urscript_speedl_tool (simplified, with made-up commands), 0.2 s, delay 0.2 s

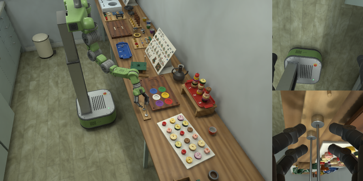R 56 1218 1052, 30 82 -49, 85 0 53, 33, tips 18 -24 147, 18 25 147, -18 25 146, -18 -24 146. L -631 1207 2402, 0 100 0, 93 0 38, 126, tips 18 74 147, 18 -74 147, -18 -74 147, -18 74 147. Base. Camera 2141, 0 71 70, 100 0 0

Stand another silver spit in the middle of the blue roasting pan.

right: speedl(in_tool([0.002, 0.000, 0.078, 0.00, 0.00, 0.00]), a=5)
right: rq_move(188)
right: set_thumb([0.000, 0.000, 0.000])
right: set_index([0.000, 0.000, 0.000])
right: set_middle([0.000, 0.000, 0.000])
right: set_ring([0.000, 0.000, 0.000])
left: speedl(in_tool([-0.002, 0.000, -0.002, 0.00, 0.00, 0.00]), a=5)
left: rq_move(0)
left: set_thumb([0.000, 0.000, 0.000])
left: set_index([0.000, 0.000, 0.000])
left: set_middle([0.000, 0.000, 0.000])
left: set_ring([0.000, 0.000, 0.000])
set_base([0.000, 0.000, 0.00])
